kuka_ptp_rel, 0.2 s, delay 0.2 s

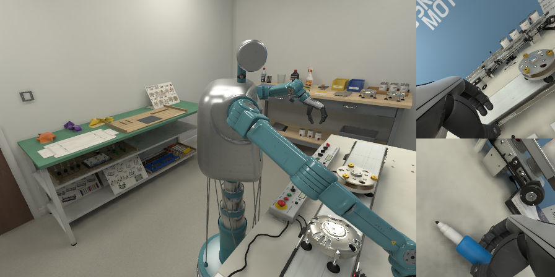R joints 67 51 -105 43 86 -35 28, 485 -568 16, -28 0 -96, 86 -45 -25, 26, tips 15 25 124, 23 65 125, 6 66 125. L joints 58 62 -49 130 56 -68 37, 454 204 315, 16 -8 -98, -89 42 -17, 26, tips 15 -26 125, 24 -67 125, 6 -67 125. Torso joints 410. Base. Camera 17 -984 739, -13 90 -41, 99 12 -4

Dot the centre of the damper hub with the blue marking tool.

R: PTP_REL {A1 -0.02, A2 -0.06, A3 0.02, A4 -0.11, A5 0.06, A6 -0.01, A7 -0.08}
R: GRIP(11.0)
R: SET_thumb({thumb_x -1.2, thumb_y -4.0, thumb_z 1.0})
R: SET_index({index_x 0.3, index_y 2.6, index_z 0.8})
R: SET_middle({middle_x 0.6, middle_y 1.7, middle_z 0.5})
L: PTP_REL {A1 0.01, A2 -0.03, A3 -0.01, A4 -0.05, A5 0.00, A6 0.00, A7 -0.02}
L: GRIP(25.9)
